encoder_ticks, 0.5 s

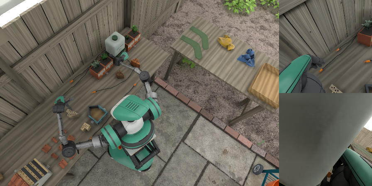R joints 110 30 -109 53 -137 79 -71, 770 -393 31, 28 -29 -92, 28 -89 36, 1, tips 20 35 107, 18 57 107, 6 46 62, -10 44 56, -22 42 51. L joints 112 75 -47 102 95 -99 33, 490 336 307, -1 -23 -97, -100 1 1, 96, tips 15 12 123, 21 -106 124, 4 -106 125, -13 -107 122, -28 -104 102. Torso joints 123. Base. Camera -207 286 1678, 29 -31 -91, -59 -80 8
3304,2384,807,2648,484,2946,1240,1,20,35,107,18,57,107,6,46,62,-10,44,56,-22,42,51,3323,2901,1514,3212,3125,926,2427,96,15,12,123,21,-106,124,4,-106,125,-13,-107,122,-28,-104,102,123,0,0,2048

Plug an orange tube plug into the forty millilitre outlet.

3318,2429,802,2723,476,2969,1259,0,21,49,100,23,39,95,6,46,60,-11,45,54,-22,42,49,3322,2901,1514,3211,3125,926,2427,96,15,12,123,21,-106,124,4,-106,125,-13,-107,122,-28,-104,102,123,0,0,2048
